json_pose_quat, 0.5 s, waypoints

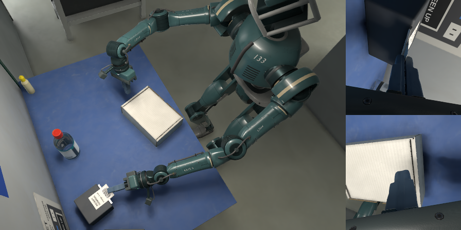R 574 -168 158, -2 33 -94, 37 -87 -31, 0. L 804 182 80, 94 -22 -26, 28 6 96, 0. Base. Camera 768 428 1136, -29 -36 -89, -88 47 9
{"right": {"position": [0.574, -0.168, 0.158], "rotation": [0.165, -0.968, -0.188, -0.024], "gripper": 0.000}, "left": {"position": [0.804, 0.182, 0.080], "rotation": [0.498, 0.591, 0.532, 0.346], "gripper": 0.000}, "base": [0.000, 0.000, 0.000]}

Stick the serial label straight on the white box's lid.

{"left": {"position": [0.793, 0.181, 0.126], "rotation": [0.497, 0.592, 0.533, 0.345]}}
